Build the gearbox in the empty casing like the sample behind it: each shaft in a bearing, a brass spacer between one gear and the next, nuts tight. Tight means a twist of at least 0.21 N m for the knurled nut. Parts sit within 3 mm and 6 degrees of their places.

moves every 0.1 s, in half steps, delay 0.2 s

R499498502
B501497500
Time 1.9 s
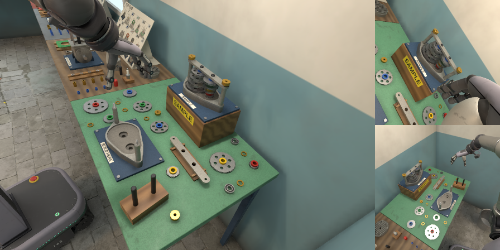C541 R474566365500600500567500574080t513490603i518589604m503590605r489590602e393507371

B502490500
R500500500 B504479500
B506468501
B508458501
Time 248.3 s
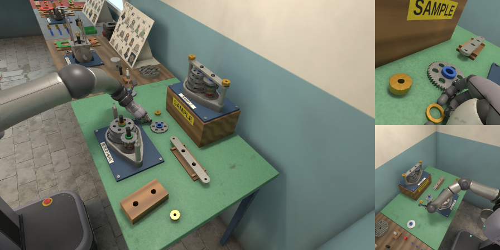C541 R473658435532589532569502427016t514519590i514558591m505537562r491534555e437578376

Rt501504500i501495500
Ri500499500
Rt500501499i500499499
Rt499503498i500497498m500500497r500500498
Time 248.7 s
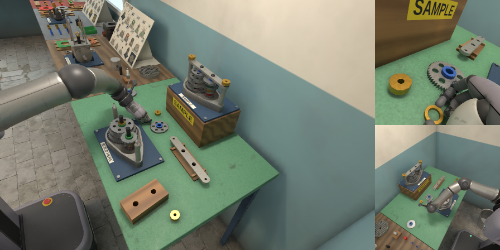C541 R473658435532589533569502427012t515521591i515555592m505537562r491534555e437578376

hold
Rt500503499i501496499r500500497
Rm500500497
Rr500500498
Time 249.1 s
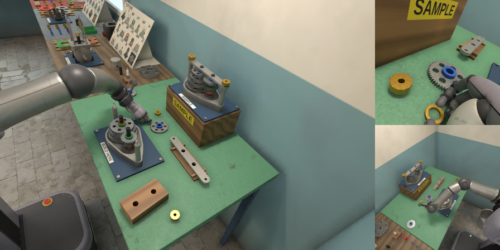C541 R473658435532589533569502428011t514522590i515555591m505537559r491534553e437578376

Ri500495499m500500497r500500498
R500496500
R500490500m500500497r500500498
R500482500
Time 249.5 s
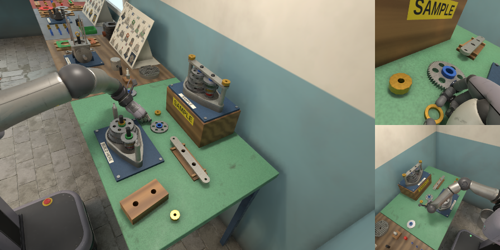C541 R473658435532589533569502428011t515522590i515555591m505537557r491534551e437578376

R500470500t499501499i500497499r500501499
R498456499m500500501
R496436495
R495426483m500500502r500500501
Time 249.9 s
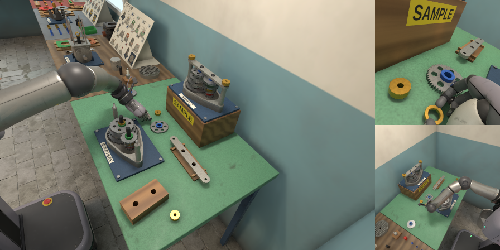C541 R473654435532589533569502427011t514522591i514555592m505537555r491535549e437576375

R492422467
R491434455
R491450455498500501500
R494468466
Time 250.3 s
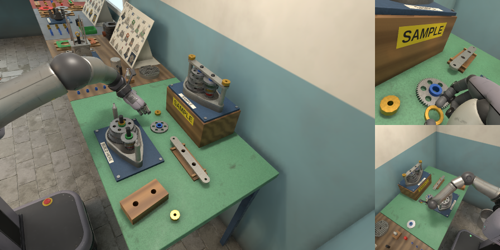C541 R473642430532589533569502428011t514522590i514555592m505537556r491535550e438566369

R497484482
hold
hold
hold
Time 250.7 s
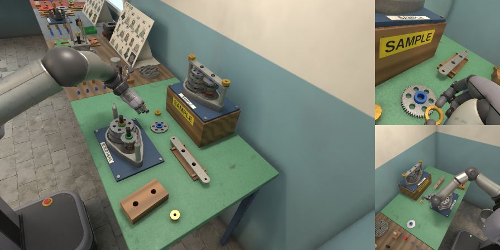C541 R472638426532589532569502428011t514522590i514555592m505537556r491535550e439562365

R496478495500498500500
R495458483500496500500e505476469
R488442453500492500500
R483438424500488500500
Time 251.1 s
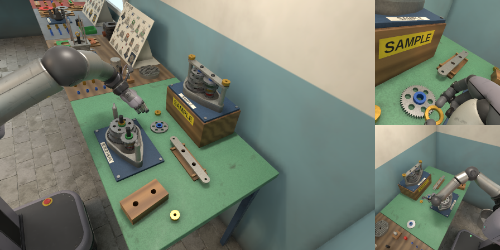C541 R472636425531589532570502428011t514522590i514555592m505537556r491535550e439560363

R477438402500486500500
R474438393501484502500
R473440389501482502500i501496498
R474442387501482502500
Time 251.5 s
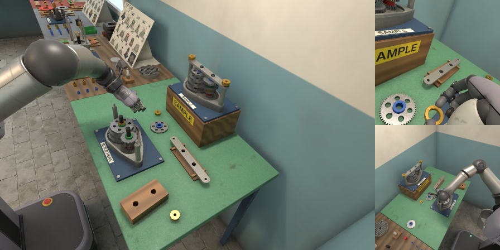C541 R469625411529589535575502434011t514522590i514555592m505537556r491535550e441551346

R474450385498482501500t500502499m500500499r500500499
R474460387498482501500r500501499
R474488399498484501500m500500498
R480514418501488502500r500501499
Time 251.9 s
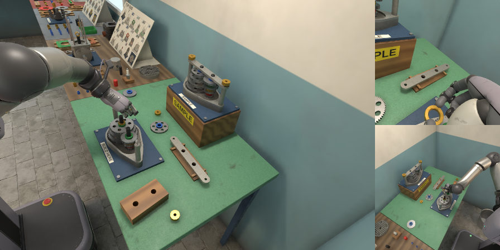C541 R465617392524589538582502442011t514522591i515555591m505537556r491535550e438546321

R486534448499492502500i500496498
R493538475
R496528493498498501500
Rt500501499i500497499
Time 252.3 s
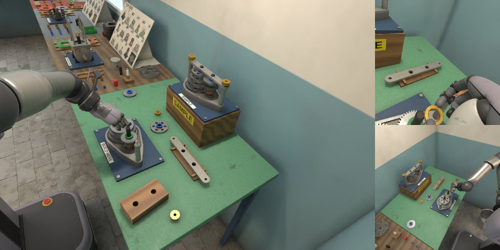C541 R462620381521589540585503447011t514522591i515555591m505537554r491536549e437549308

Rm500500501r500499501
Rm500500502
hold
Rr500500501
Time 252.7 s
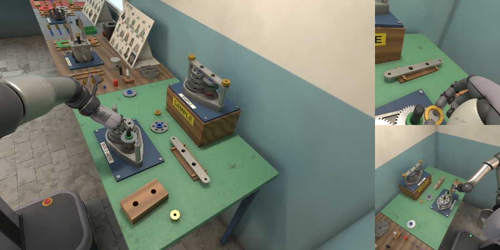C541 R462622380521590539585503448011t514522591i515555591m505537555r491535549e438550309

hold
hold
hold
R499500502
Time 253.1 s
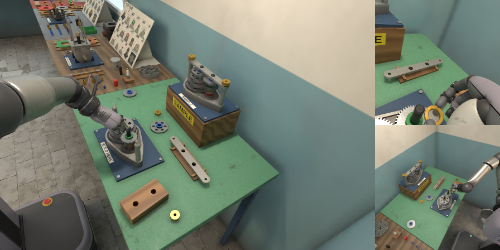C541 R462622380521590539585503448011t514522591i515555591m505537556r491535550e438550309

hold
hold
hold
R509500510501498504500
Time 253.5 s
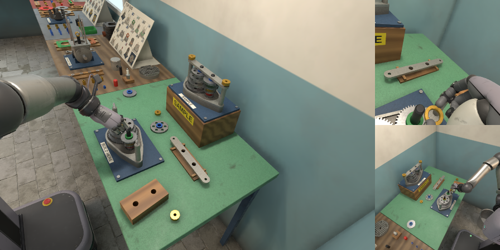C541 R462622381521590539585503448011t514522591i515555591m505537556r491535550e438550309

R520502519502498508500
R525508522503498510500
R520512519502500508500
R512518511
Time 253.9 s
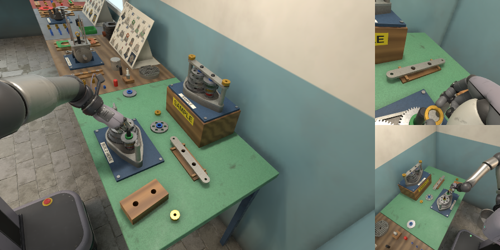C541 R465623383518590540585506448011t514522591i515555591m505537556r491535550e439551310

R504522505501500502500
R501532502
R498540501
R500542500
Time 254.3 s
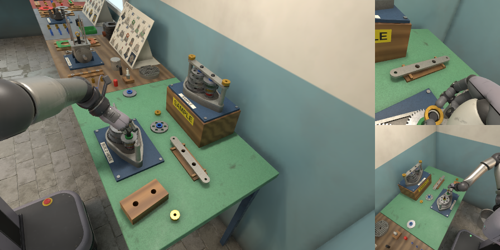C541 R466627384516590541585509448011t514522591i515555591m505537556r491535550e440552312

R498540501
R498526501
hold
hold
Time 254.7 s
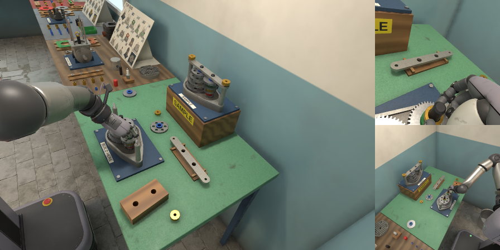C541 R466634384516590541585509448011t514522591i515555591m505537556r491535550e443554315

hold
Ri500498499
Rt500500499i500499500
Rt500499500i500501500
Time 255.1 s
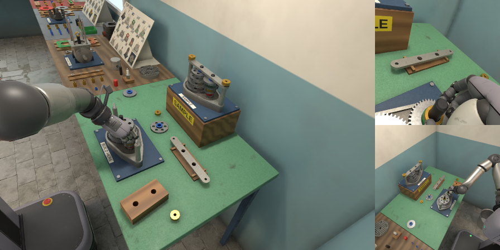C541 R466634384516590541585509448011t514522591i515555591m505537556r491535550e443554315

Rt500498500i500502500
Rt500496501i500504500
Rt499493500i499508500m500500502r500500501
Ri499508500m500500504r500499503
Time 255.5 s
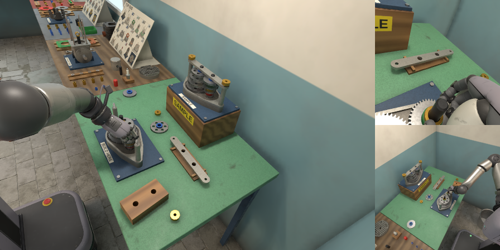C541 R466634384516590541585509448014t514520591i515557591m505537556r491535550e443554315

Rm500500504r500499504
Rm500500504r500499504
hold
hold
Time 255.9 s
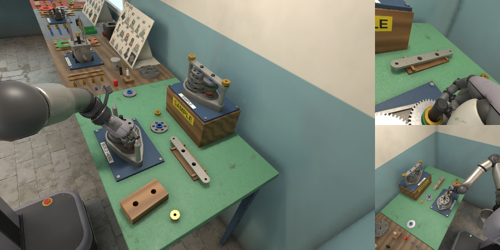C541 R466634384516590541585509448023t513514591i514564592m505537561r491534554e443554315

hold
hold
hold
R499476502e495498489
